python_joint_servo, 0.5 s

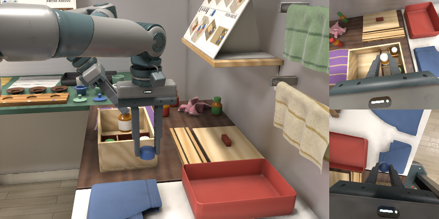R joints 122 60 -125 103 -76 81 -52, 571 -420 164, 0 0 -100, -100 1 0, 36. L joints 98 -4 -93 111 64 -99 113, 536 -142 173, 58 0 -82, -1 -100 -1, 29. Torso joints 625. Base. Camera 476 -1122 532, 18 92 -35, 98 -19 0
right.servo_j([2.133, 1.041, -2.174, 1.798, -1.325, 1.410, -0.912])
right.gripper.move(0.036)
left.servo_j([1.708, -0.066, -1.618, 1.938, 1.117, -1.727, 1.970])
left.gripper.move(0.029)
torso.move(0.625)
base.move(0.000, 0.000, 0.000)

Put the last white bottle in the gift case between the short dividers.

right.gripper.move(0.030)
left.servo_j([1.685, -0.069, -1.640, 1.940, 1.089, -1.720, 1.981])
left.gripper.move(0.023)
base.move(0.000, 0.000, 0.001)
